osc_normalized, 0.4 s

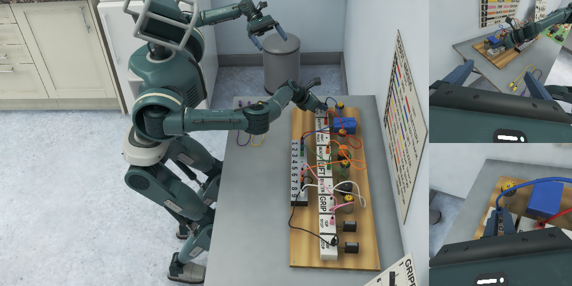R 592 145 68, 65 36 -67, 49 -87 0, 12. L 391 377 225, 53 -76 -39, -82 -57 0, 110. Base. Camera 474 -1379 1293, -16 72 -67, 99 12 -11

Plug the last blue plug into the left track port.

[-0.004, 0.003, -0.037, 0.000, 0.000, 0.000, 1.00, 0.000, 0.000, 0.000, 0.000, 0.000, 0.000, -1.00, 0.000, 0.000, 0.000]
